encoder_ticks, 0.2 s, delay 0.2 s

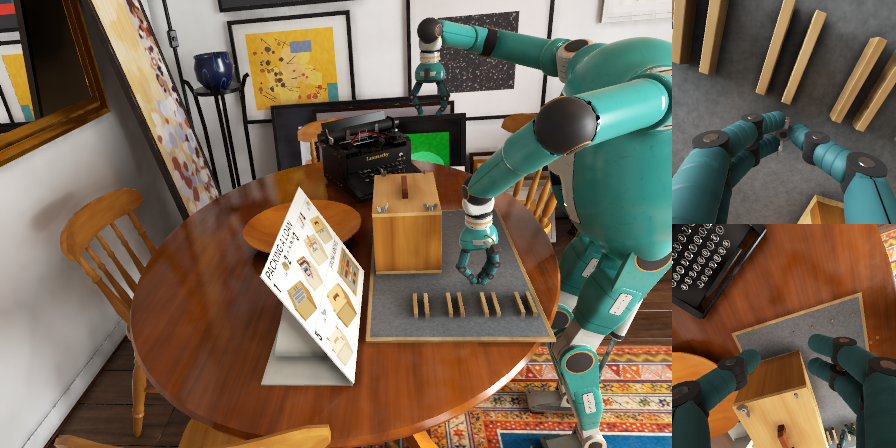R joints 82 75 -51 105 99 -104 -115, 440 -291 337, 0 -1 -100, -96 27 -1, 40, tips 0 -29 145, 12 28 146, -12 28 147. L joints 92 63 -113 114 -99 50 87, 369 233 54, -4 -2 -100, 96 29 -4, 4, tips 0 13 145, 12 -6 146, -12 -10 147. Torso joints 480. Base. Camera 567 1273 736, 12 -89 -44, -99 -8 -9
2978,2904,1467,3238,3174,870,745,40,0,-29,145,12,28,146,-12,28,147,3091,2769,757,3348,927,2617,3037,4,0,13,145,12,-6,146,-12,-10,147,480,0,0,2048

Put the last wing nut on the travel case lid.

2975,2901,1465,3235,3172,871,743,40,0,-29,145,12,28,146,-12,28,147,3227,2848,807,3421,1078,2730,2988,0,0,5,142,12,-2,144,-12,-3,144,481,0,0,2048
